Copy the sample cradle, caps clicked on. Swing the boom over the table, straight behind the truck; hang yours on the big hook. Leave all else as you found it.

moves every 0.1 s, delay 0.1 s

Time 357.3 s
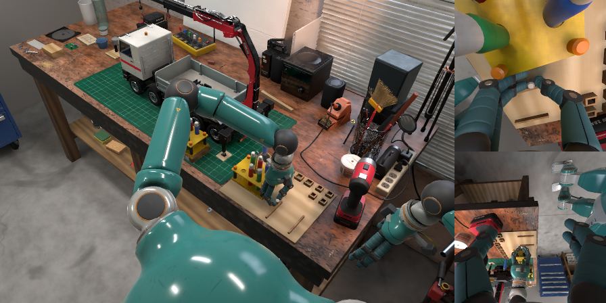C543 R584684370475594523434501425110t500436646i512563647m488563647e630642289 L537721432500600500590500544008t500514645i512489647m488488647e469638449

Lt500501500i500505500m500500499
Lt500499500i500501500m500503499
Lt500494498i500501499m500505499
hold
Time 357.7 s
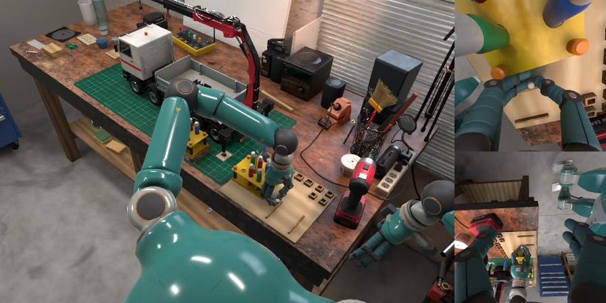C543 R584684370475594523434500425110t500436646i512563647m488563647e630642289 L537721432500600500590500544006t500514646i512493647m488489647e469638449

L500497500i500501499
L500489500t500497499
L500478500m500505498
L500466501500499500500m500506498
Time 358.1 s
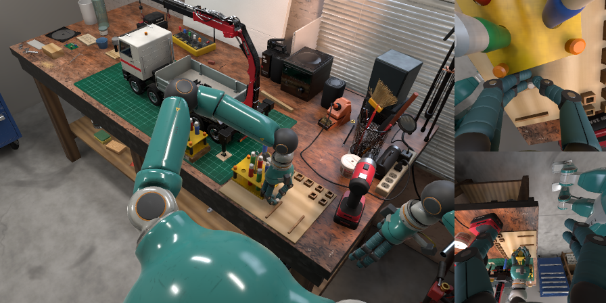C543 R584684370475594523434500425110t500436646i512563647m488563647e630642289 L537718432500600500590500544004t500512645i512494646m488489647e468636448

L499456504500496500500
L499451510499491501500
L498453519499488501500e490483493
L497459530499487500500e490486494
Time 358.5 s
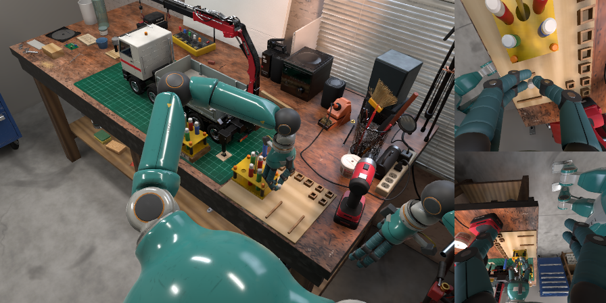C543 R584684370475594523434500425110t500436646i512563647m488563647e630642289 L537699435500600499585501552004t500512645i512494646m488489647e463628446

L495469540499486500500
L494481548499486501500
L494491552499487501500
L495497553500487500500
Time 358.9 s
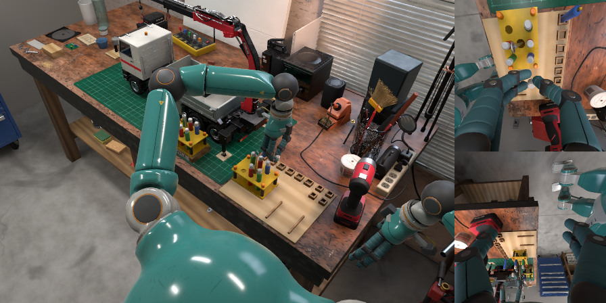C543 R584684370475594523434501425110t500436646i512563647m488563647e630642289 L534687453499600497573502568004t500512645i512494646m488489647e461628446

L495501552500487500500
L495504548500488500500
L495506542500490500500
L496510533500492500500
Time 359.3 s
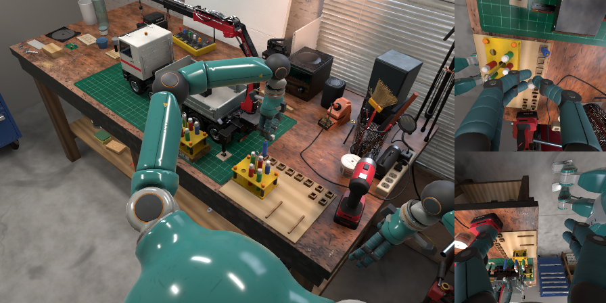C543 R584684370475594523434501425110t500436646i512563647m488563647e630642289 L531688474500600496559503581004t500512645i512494646m488490647e464632447

L498512522501494500500
L500512510
L500509503
L500506500
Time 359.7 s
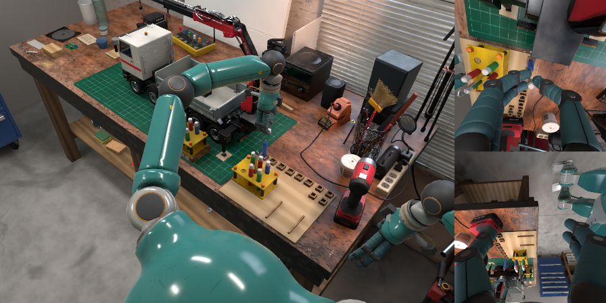C543 R584684370475594523434500425110t500436646i512563647m488563647e630642289 L531693482500600496553503585004t500512645i512494646m488490647e465635448

L500503500
L500502500e501497499
hold
hold
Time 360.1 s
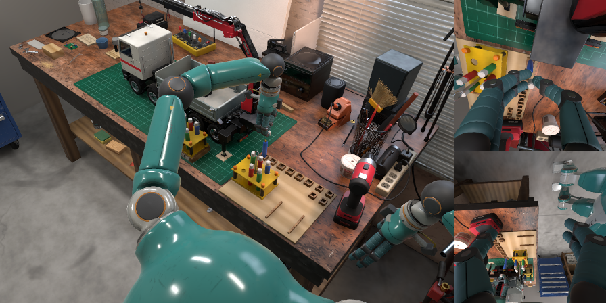C543 R584684370475594523434500425110t500436646i512563647m488563647e630642289 L530694482500600497553503585004t500512645i512494646m488490647e465635448

L500491500
L500481500
L500469500
L500460499499500500500
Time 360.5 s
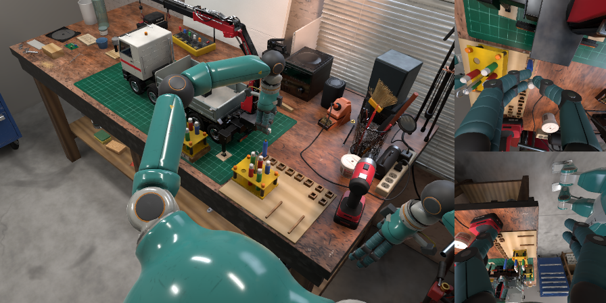C543 R584684370475594523434500425110t500436646i512563647m488563647e630642289 L530689482500600497553503585004t500512645i512494646m488490647e466632447

L500452499
L500448500
L500446500500500501500
L501447500
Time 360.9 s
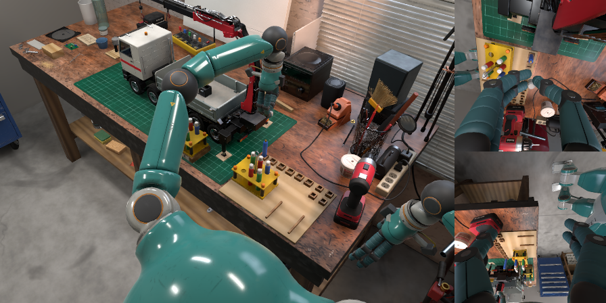C543 R584684370475594523434500425110t500436646i512563647m488563647e630642289 L530668482500600496553504585004t500512645i512494646m488490647e472625443

L501450500
L500453500
L497478499e513489490
L494511499e483496504
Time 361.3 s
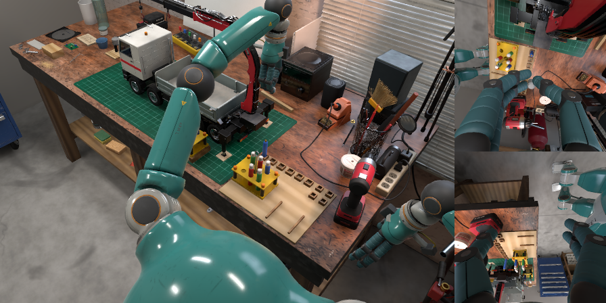C543 R584684370475594523434500425110t500436646i512563647m488563647e630642289 L530648482500600495553504585004t500512645i512494646m488490647e482620437

L493537501499500500500
L496550501
L500554500499500500500
L501553499
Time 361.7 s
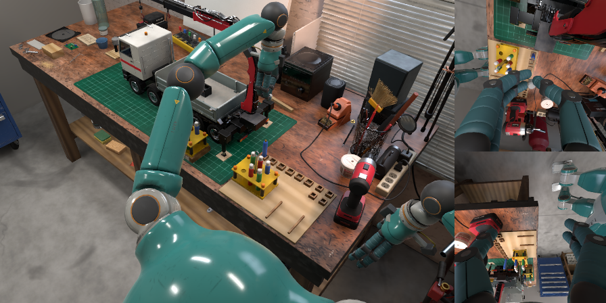C543 R584684370475594523434500425110t500436646i512563647m488563647e630642289 L528664482499600495553505584004t500512645i512494646m488490647e470624443

L500550500
L500546500
L500539501
L500531500499500500500e497508504
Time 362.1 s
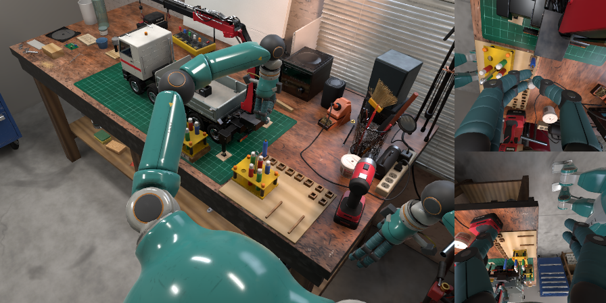C543 R584684370475594523434500425110t500436646i512563647m488563647e630642289 L529685482499600495553505584004t500512645i512494646m488490647e465632447

L500522500
L500514500
L499509500
L500505500
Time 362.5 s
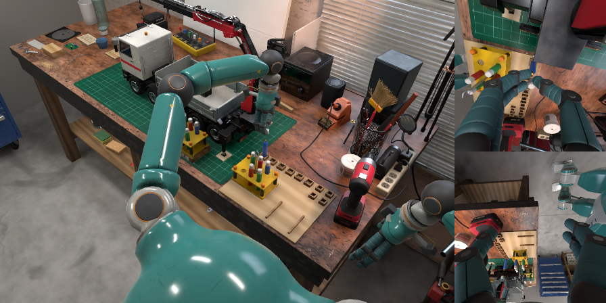C543 R584684370475594523434500425110t500436646i512563647m488563647e630641289 L529693482499600494553506584004t500512645i512494646m488490647e465633448

L500503500
hold
L500501500
hold
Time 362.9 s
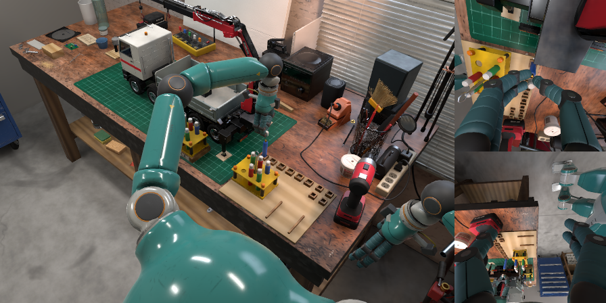C543 R584684370475594523434500425110t500436646i512563647m488563647e630641289 L529694482499600494553506584004t500512645i512494646m488490647e465634448

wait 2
L500500500
L499502500
L499504500500500499500
L499505500
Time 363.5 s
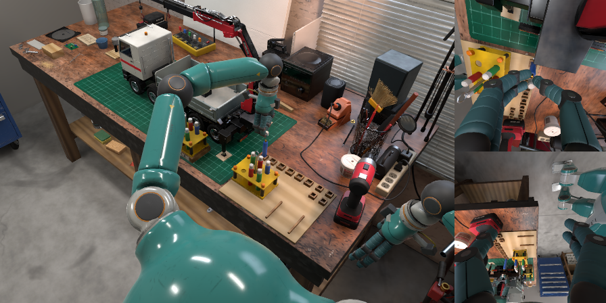C543 R584684370475594523434500425110t500436646i512563647m488563647e630641289 L528695482499600494553506584004t500512645i512494646m488490647e464634448

L500505500
L500505500
L500505500
L500505500
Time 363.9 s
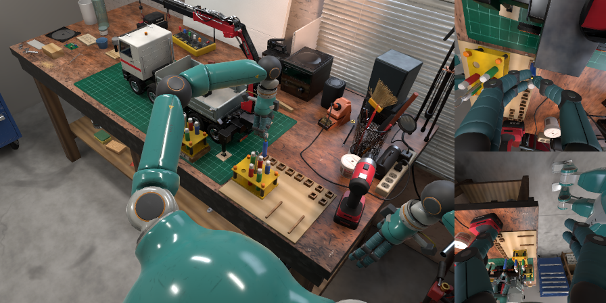C543 R584684370475594523434500425110t500436646i512563647m488563647e630641289 L528697482500600494553505584004t500512645i512494646m488490647e464635448

L500505500
L500505500
L500505500
L500505500
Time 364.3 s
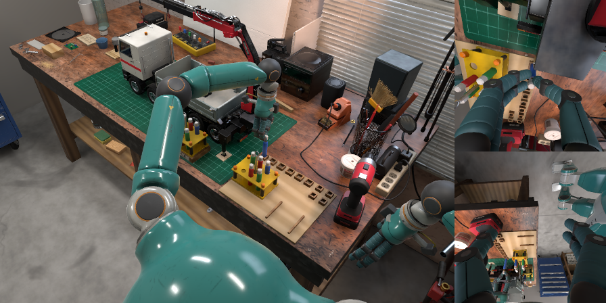C543 R584684370475594523434500425110t500436646i512563647m488563647e630641289 L528699482500600494553505584004t500512645i512494646m488490647e464636449

L500504500
hold
hold
Lt500498499m500504498
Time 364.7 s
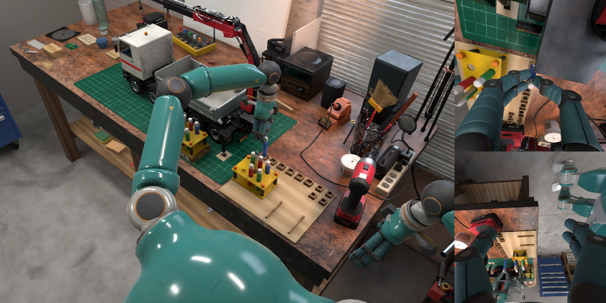C543 R584684370475594523434500425110t500436646i512563647m488563647e630641289 L528701482500600494553505584004t500512645i512494646m488490647e464636449

Lt500499500m500502499
Lt500501500m500499500
Lt500502500i500498500m500498500
Lt500503500i500496500m500497500
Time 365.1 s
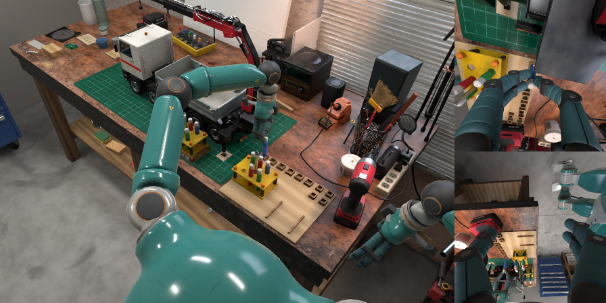C543 R584684370475594523434500425110t500436646i512563647m488563647e630641289 L528701482500600494553505584006t500514646i512494645m488488647e464636449

Lt500504500i500495500m500496500
Lt500505500i500491501m500493500
Lt500503500i500492501m500495500
Li500493501
